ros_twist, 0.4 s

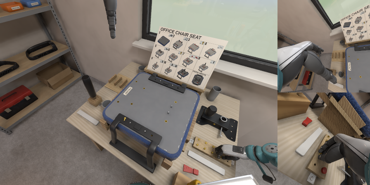R 231 -474 36, 1 0 -100, 64 77 0, 4, tips 15 35 124, 24 55 126, 7 54 126. L 561 14 590, 0 0 -100, -100 0 0, 96, tips 15 12 123, 21 -106 124, 4 -106 125. Base. Camera 120 -11 745, 66 -9 -75, -14 -99 0

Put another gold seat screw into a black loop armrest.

right_twist: {linear: {x: 0.000, y: 0.000, z: 0.013}, angular: {x: 0.00, y: 0.00, z: 0.00}}
right_gripper: {position: 0.000}
right_thumb: {thumb_x: 0.000, thumb_y: 0.000, thumb_z: 0.000}
right_index: {index_x: 0.000, index_y: 0.000, index_z: 0.000}
right_middle: {middle_x: 0.000, middle_y: 0.000, middle_z: 0.000}
left_twist: {linear: {x: 0.000, y: 0.000, z: 0.000}, angular: {x: 0.00, y: 0.00, z: 0.00}}
left_gripper: {position: 0.096}
left_thumb: {thumb_x: 0.000, thumb_y: 0.000, thumb_z: 0.000}
left_index: {index_x: 0.000, index_y: 0.000, index_z: 0.000}
left_middle: {middle_x: 0.000, middle_y: 0.000, middle_z: 0.000}
cmd_vel: {linear: {x: 0.000, y: 0.000}, angular: {z: 0.000}}
